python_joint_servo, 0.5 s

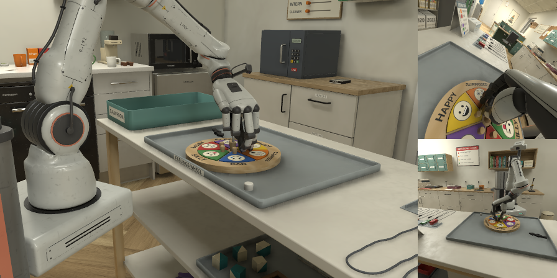R joints 18 15 108 -65 88 102, 472 -287 51, 1 -6 -100, -61 -79 4, 4, tips 22 54 177, 34 77 179, 8 81 178, -14 60 83, -30 58 75. Torso joints 376. Base. Camera -505 -677 366, 85 44 -28, 46 -89 1
arm.servo_j([0.312, 0.267, 1.882, -1.138, 1.541, 1.777])
arm.gripper.move(0.004)
arm.move_thumb(0.022, 0.054, 0.177)
arm.move_index(0.034, 0.077, 0.179)
arm.move_middle(0.008, 0.081, 0.178)
arm.move_ring(-0.014, 0.060, 0.083)
arm.move_little(-0.030, 0.058, 0.075)
torso.move(0.376)
base.move(0.000, 0.000, 0.000)

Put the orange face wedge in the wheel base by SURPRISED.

arm.servo_j([0.296, 0.206, 1.845, -1.144, 1.654, 1.665])
arm.gripper.move(0.018)
arm.move_thumb(0.021, 0.048, 0.177)
arm.move_index(0.034, 0.086, 0.178)
arm.move_middle(0.008, 0.087, 0.177)
arm.move_ring(-0.014, 0.059, 0.086)
arm.move_little(-0.030, 0.056, 0.081)
